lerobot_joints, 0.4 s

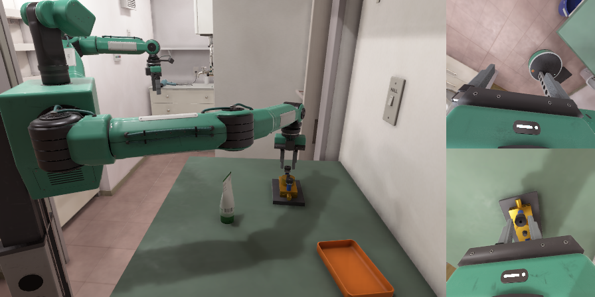R joints 91 13 -97 47 -85 86 -22, 786 -128 1102, 0 -1 -100, 83 -56 0, 32. L joints 12 120 -5 109 120 -88 14, 418 525 1319, 0 0 -100, 0 -100 0, 110. Torso joints 778. Base. Camera 189 -931 1546, 35 86 -36, 92 -38 -1
{"right_j1.pos": 90.9, "right_j2.pos": 12.6, "right_j3.pos": -97.3, "right_j4.pos": 46.9, "right_j5.pos": -85.0, "right_j6.pos": 85.7, "right_j7.pos": -21.9, "right_grip.pos": 29, "left_j1.pos": 11.6, "left_j2.pos": 119.6, "left_j3.pos": -4.9, "left_j4.pos": 109.3, "left_j5.pos": 119.9, "left_j6.pos": -87.6, "left_j7.pos": 14.5, "left_grip.pos": 100, "t1.pos": 777.6, "forward.pos": 0.0, "left.pos": 0.0, "turn_left.pos": 0.0}

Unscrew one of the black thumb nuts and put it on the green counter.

{"right_j1.pos": 91.0, "right_j2.pos": 12.3, "right_j3.pos": -97.8, "right_j4.pos": 46.4, "right_j5.pos": -84.4, "right_j6.pos": 85.7, "right_j7.pos": 28.0, "right_grip.pos": 29, "left_j1.pos": 11.6, "left_j2.pos": 119.6, "left_j3.pos": -4.9, "left_j4.pos": 109.3, "left_j5.pos": 119.9, "left_j6.pos": -87.6, "left_j7.pos": 14.5, "left_grip.pos": 100, "t1.pos": 777.6, "forward.pos": 0.0, "left.pos": 0.0, "turn_left.pos": 0.0}
